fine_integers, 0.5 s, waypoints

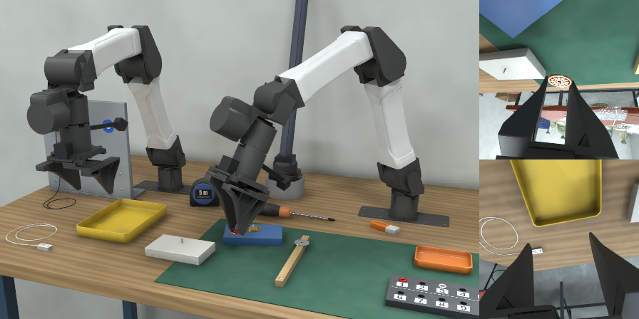R 396 -295 916, 0 0 -100, 0 100 0, 75. L 389 19 868, 42 -27 -87, 52 85 -1, 29. Camera 1274 357 1277, -90 -34 -28, -35 94 -1
39628,-29478,91593,61,-31377,-25,7500,38872,1888,86844,7096,25351,-2109,2884

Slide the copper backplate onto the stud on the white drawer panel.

39626,-29470,91590,65,-31376,-25,7500,40853,-7521,86916,10474,24212,-3151,2509
